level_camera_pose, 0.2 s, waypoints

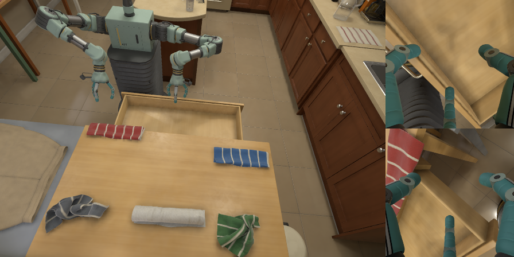R -477 931 858, -4 84 -54, 6 54 84, 96, tips 0 -56 147, 49 28 147, -49 28 147. L -34 956 915, -2 94 -33, -7 -34 -94, 95, tips 0 56 147, 48 -28 147, -48 -28 147. Base. Camera 1848, 6 82 58, 100 -7 0
R381733464496584446506554584096t500500500i500500500m500500500 L492739479498594467493466406095t500500500i500500500m500500500 B500500500

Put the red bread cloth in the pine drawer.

R382734459496585447506553585097 L482737469498594467493467406096
